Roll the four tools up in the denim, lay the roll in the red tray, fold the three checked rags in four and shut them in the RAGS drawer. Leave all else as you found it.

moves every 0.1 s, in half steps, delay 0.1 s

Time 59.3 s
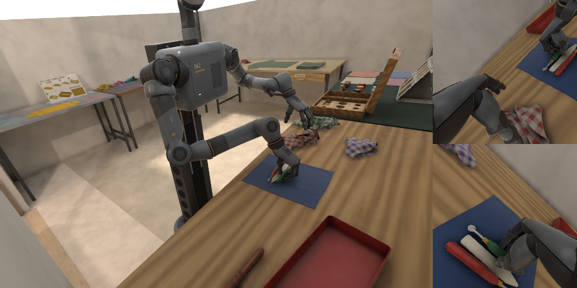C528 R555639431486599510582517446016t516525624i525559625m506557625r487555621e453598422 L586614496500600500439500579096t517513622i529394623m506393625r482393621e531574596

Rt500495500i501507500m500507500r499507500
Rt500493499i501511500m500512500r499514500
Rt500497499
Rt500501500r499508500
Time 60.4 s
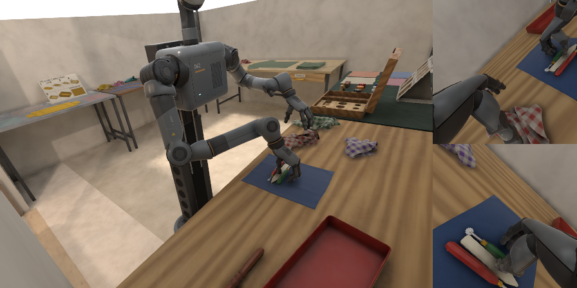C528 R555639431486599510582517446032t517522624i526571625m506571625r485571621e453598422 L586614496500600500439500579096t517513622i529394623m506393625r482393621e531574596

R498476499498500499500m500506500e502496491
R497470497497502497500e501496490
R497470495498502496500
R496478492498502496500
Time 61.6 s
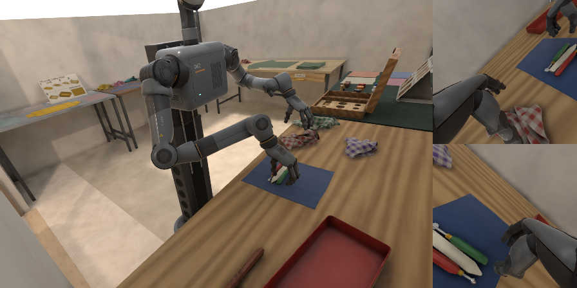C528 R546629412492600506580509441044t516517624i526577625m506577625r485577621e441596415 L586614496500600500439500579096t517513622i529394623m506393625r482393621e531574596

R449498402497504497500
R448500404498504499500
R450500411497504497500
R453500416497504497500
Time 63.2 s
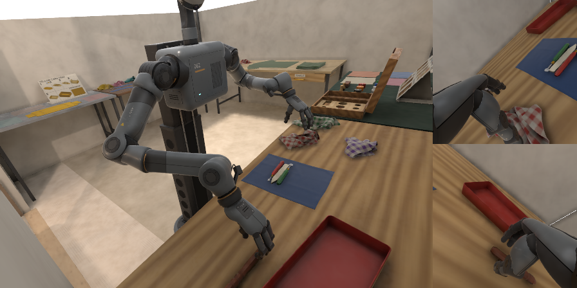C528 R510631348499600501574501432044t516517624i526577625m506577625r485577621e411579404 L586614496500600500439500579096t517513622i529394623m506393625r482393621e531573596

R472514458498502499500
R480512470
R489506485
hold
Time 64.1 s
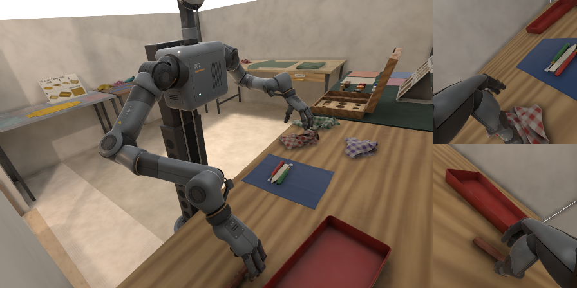C528 R503634338500600500573500431044t516517624i526577625m506577625r485577621e410577403 L586614496500600500439500579096t517513622i529394623m506393625r482393621e531573596

R500518500
R500522497
R500526497
R500526497
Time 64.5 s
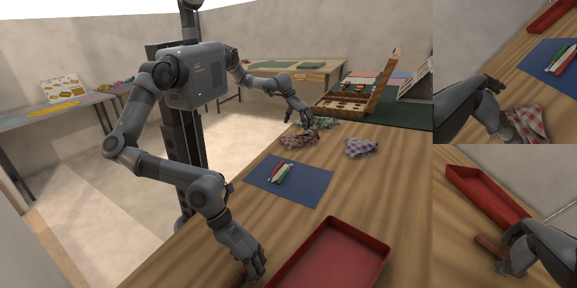C528 R503638337500600500573500431044t516517624i526577625m506577625r485577621e411578403 L586614496500600500439500579096t517513622i529394623m506393625r482393621e531573596

R500520497
R500514497
R500508500
hold
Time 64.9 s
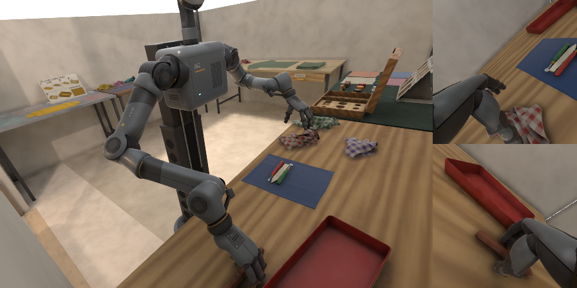C528 R503641337500600500573500431044t517516624i526577625m506577625r485577621e412579404 L586614496500600500439500579096t517513622i529394623m506393625r482393621e531573596

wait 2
Rt501506500i500495500m500494500r500496500
hold
Ri500495500m500494500r500496500
Rt500505500i499495500m500494500r500496500
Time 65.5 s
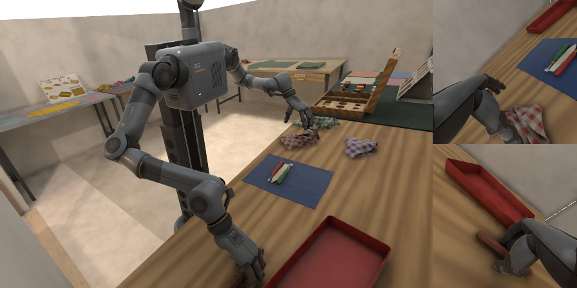C528 R503641337500600500573500431036t517520624i526573625m506572625r485574621e412579404 L585614496500600500439500579096t517513622i529394623m506393625r482393621e531573596

Rt500505500i499495500m500494500r500496500
Rt500505500i499495500m500494500r500496500
Rt500505500i499494500m500494500r500496500
Rt500506500i499494500m500494500r500496500
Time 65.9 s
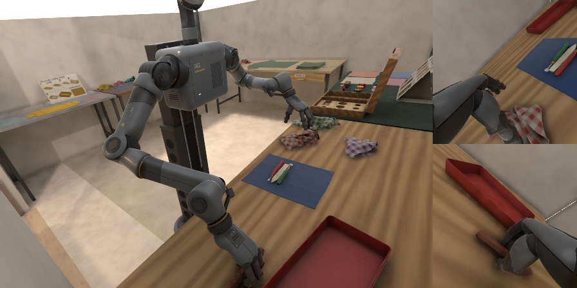C528 R503641337500600500573500431026t517523624i525566625m506565625r485569621e412579404 L585614496500600500439500579096t517513622i529394623m506393625r482393621e531573596

Rt500506500i499494500m500494500r500496500
Rt500506500i499494500m500494500r500496500
Rt500507499i499494499m500496499r500496500
Rt501505499i500498499m500498499r500495500
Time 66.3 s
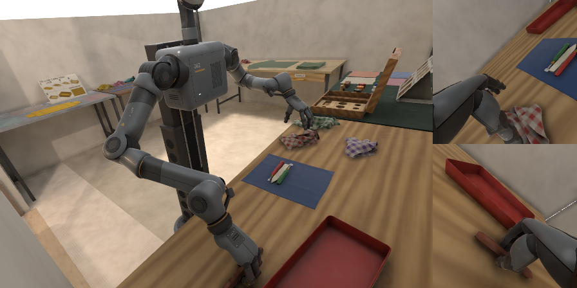C528 R503641337500600500573500431017t516526625i525560625m506559626r486564621e412579404 L585614496500600500439500579096t517513622i529394623m506393625r482393621e531573596

Rt501511497i500496498m500497498r501490500
Rt502517496i499493498m500496498
Rt502519494i499491497m500494497
Rr500498499
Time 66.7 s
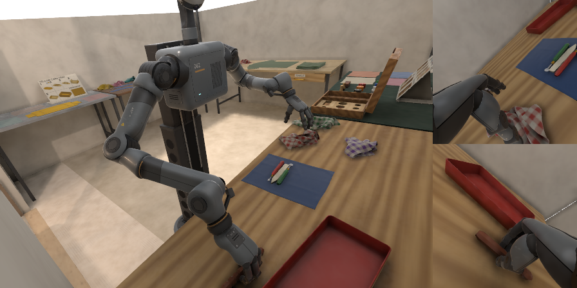C528 R503641337500600500573500431015t517527624i525559625m506558625r487556621e412579404 L585614496500600500439500579096t517513622i529394623m506393625r482393621e531573596

Rt501519495i499490497r500497499
Rm500495498
Rr500498499
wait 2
R500496500
R500486500
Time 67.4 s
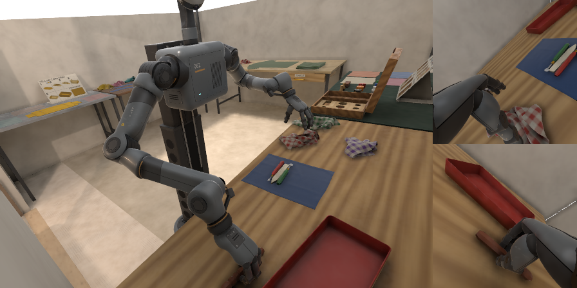C528 R503641337500600500573500431014t517528624i525559625m506558625r487557621e412579404 L585614496500600500439500579096t517513622i529394623m506393625r482393621e531573596

R500474503
R501468508
R503468515
R504474517500498500500
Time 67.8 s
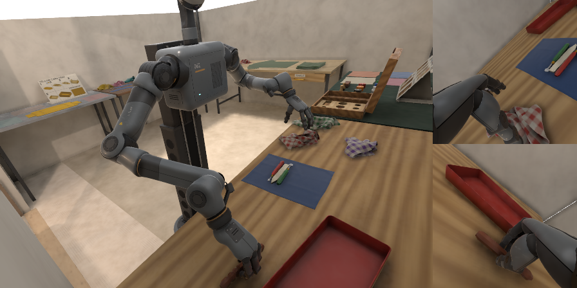C528 R503636338500600500573500431014t517528624i525559625m506558625r487557621e411578404 L586614496500600500439500579096t517513622i529394623m506393625r482393621e531573596

R508482525
R513486534500498500500
R521488549500498500500
R529490561498496499500
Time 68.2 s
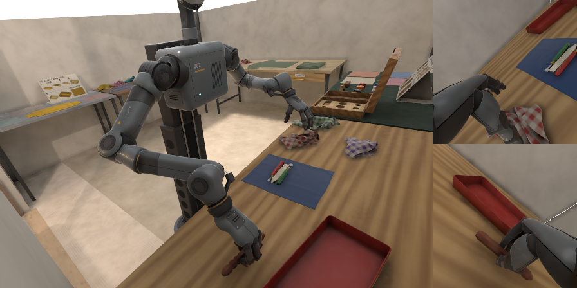C528 R505631343500600500573500432014t517528624i525559625m506558625r487557621e409577404 L586614496500600500439500579096t517513622i529394623m506393625r482393621e531573596

R536492575
R541492584500496497500
R546492591500496497500e510522516
R548494595498496499500
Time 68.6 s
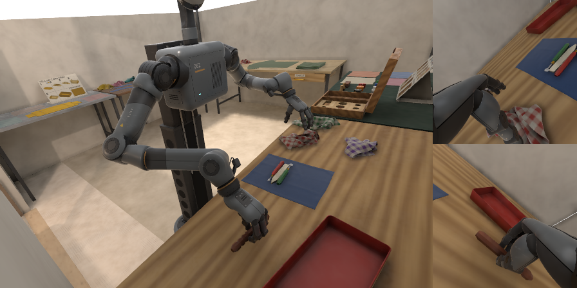C528 R512629359501600499575498434014t517528624i525559625m506558625r487557621e409582408 L586614496500600500439500579096t517513622i529394623m506393625r482393621e531573596

R548494598498496499500
R548496598500494497500
R548498595500494497500
R546500588498496499500
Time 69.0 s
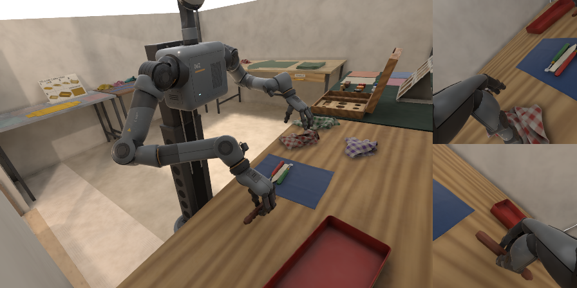C528 R523627380503600498577496437014t517528624i525559625m506558625r487557621e414588413 L586614496500600500439500579096t517513622i529394623m506393625r482393621e531574596

R543502583498496499500
R539502580500496497500
R538504582500496497500
R541504584498496496500e539522519
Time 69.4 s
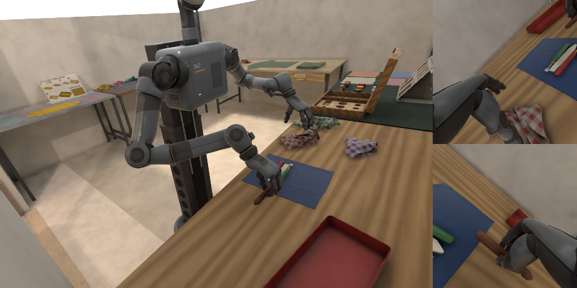C528 R532627398504600497579495439014t517528624i525559625m506558625r487557621e421594418 L586614496500600500439500579096t517513622i529394623m506393625r482393621e531574596

R541506584498496496500
R541506584500494497500
R538508582498496499500
R538508579498496499500
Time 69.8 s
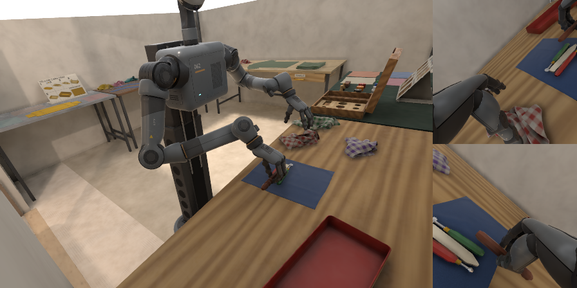C528 R540628414507600495581492441014t517528624i525559625m506558625r487557621e430599423 L586614496500600500439500579096t517513622i529394623m506393625r482393621e531574596

R534508571500496497500
R531508560
R525510548498498499500e530504515
R520512538e526502509
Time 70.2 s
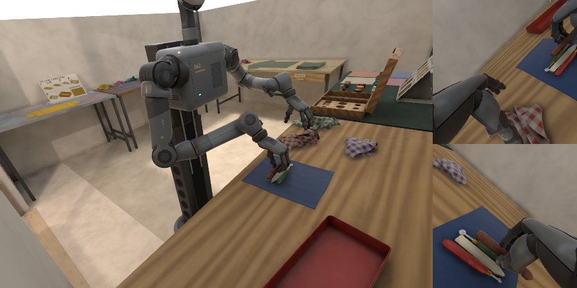C528 R549629432508600495582490444014t517528624i525559625m506558625r487557621e438602429 L586614496500600500439500579096t517513622i529394623m506393625r482393621e531574596

R515516529t500518495i499490496m500496499r500497498
R512518520
R508516512
R505514507
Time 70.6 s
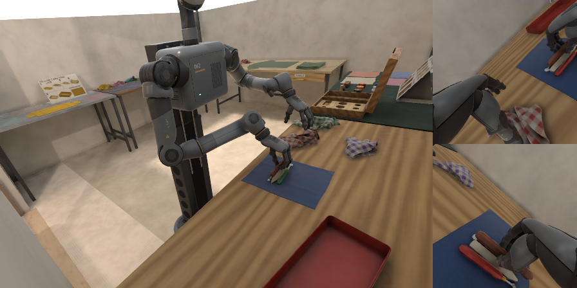C528 R553632439508599494582489444014t516528624i525559625m506559625r487557621e443602431 L586614496500600500439500579096t517513622i529394623m506393625r482393621e531574596

hold
R500504500
hold
hold
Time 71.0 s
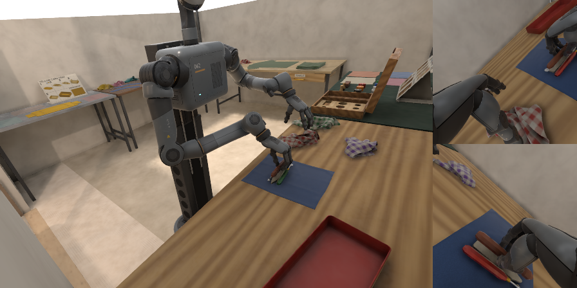C528 R553633440509599494582490444014t516528624i525559625m506559625r487557621e443603432 L586614496500600500439500579096t517513622i529394623m506393625r482393621e531574596

R499508502
R500512503500502500500
R500514503
R500514503500502500500
hold
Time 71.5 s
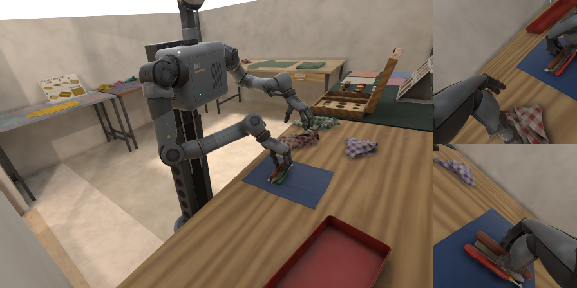C528 R553635440508599494582490443014t516528624i525559625m506559625r487557621e443603432 L586614496500600500439500579096t517513622i529394623m506393625r482393621e531574596

hold
hold
Rt501509498i500495498m500498499r500499499
Rt500501500i500499500m500499500r500499500
Rt500499500i500501500m500501500r500501500
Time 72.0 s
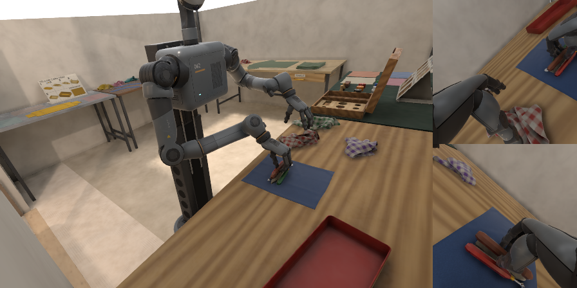C528 R553636440508599494582490443015t516528624i525559625m506559625r486557621e443603433 L586614496500600500439500579096t517513622i529394623m506393625r482393621e531574596

Rt500499500i500502500m500502500r500502500
Rt500499500i500502500m500503500r500503500
Rt500498500i500503500m500503500r500503500
Rt500494499i501509499m500510499r499510500
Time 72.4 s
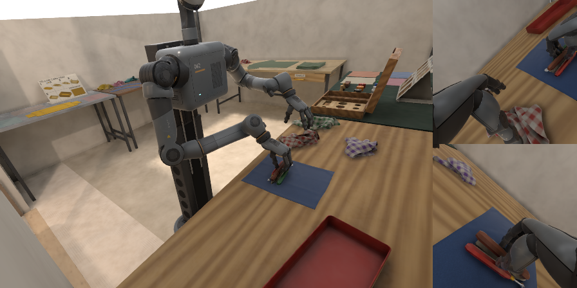C528 R553636440508599494582490443019t516526624i525561625m506560625r486559621e443603433 L586614496500600500439500579096t517513622i529394623m506393625r482393621e531574596

Rt500495499m500510499r499511500
Rt501498499i501507500
hold
Rt500501500
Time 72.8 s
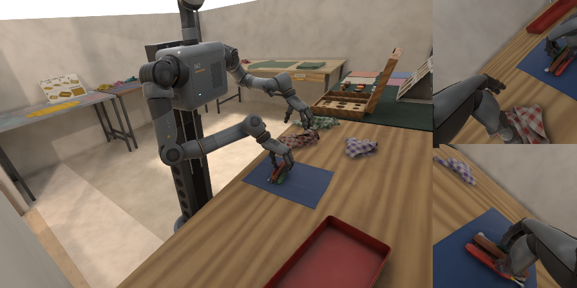C528 R553636440508599494582490443033t516521623i526570624m506571625r485570621e443603433 L586614496500600500439500579096t517513622i529394623m506393625r482393621e531574596

Rt500501500
Rm500499500
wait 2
R500492500t500501500i500499500r500498500 L496502499t500495501i499505501m500506500r501506500
R498480499t500506499i500496499m500498499 L491502495t500489502i499511501m500511500r501511500
R496470499502498501500t500501500i500499500m500499500r500499500 L484506491t500489501i499511501m500512500r501512500
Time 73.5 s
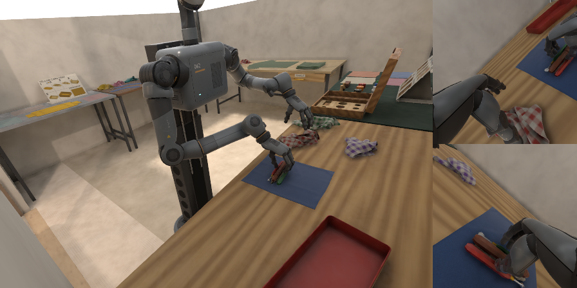C528 R553635440508599494582490443032t517522623i526571625m506571624r485571621e443603433 L585614496500600500439500579096t517511622i529396624m506394625r482395621e531574596

R493466496t501506499i500497499m500498499 L476508488t500488500i499512500m500512500r501512500
R485476493503498503500t500499501i500501501m500500501 L467512483t500489500i499512500m500512500r501512500
R474492491502496504500t500503500i500498500m500499500 L461514478t500488500i499511500m500512500r501512500
R454500490502494504500t500497501i500501501m500500501 L452520470t500486500i499511500m500512500r501512500
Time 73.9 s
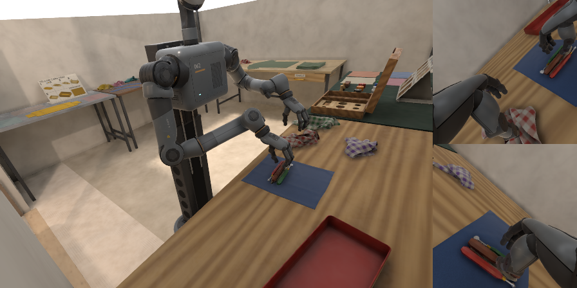C528 R552629440507600495582491444026t517527623i525568624m506569624r485570621e443603432 L580615493500600500439500579068t517496624i527412625m506411625r484411621e529576595

R435502487502494504500e437490481 L445524466t500488500i499512500m500512500r501512500
R425502486502494504500i500501500 L440528463t500490500i499512500m500512500r501512500
R425502486502494504500 L440530463t500492500i499506500m500505500r500505500
R435502490502494504500 L447532466t500498500i500504500m500504500r500504500
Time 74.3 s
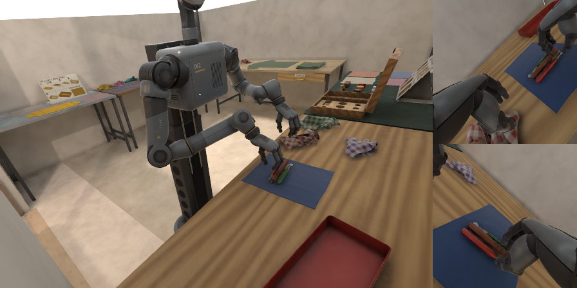C528 R539628437505600497585494448028t517525624i526569625m506569625r485570621e430601429 L569620486500600500438500579039t517482624i526427625m506426625r485426621e526581591

R448504493502494504500 L458532470t500497500m500502500
R458510494502496504500 L464532472t500498499i500503499
R463516495502496504500 L464532475t500490498i500506498m500504499
R467520496 L465532476t500499500i500501500m500501500
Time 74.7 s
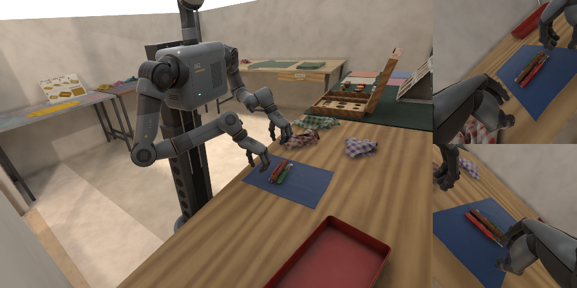C528 R527629435502600499587497451029t517524624i526569625m506569625r485570621e418597427 L559626480500600500438500579030t517477624i526431625m506430625r485430621e522587585

R470524495502496501500 L468532476i500498501
R474526497502496501500 L471532478
R477528499 L476532482m500499500
R486526501500498503500 L482528485i500499500
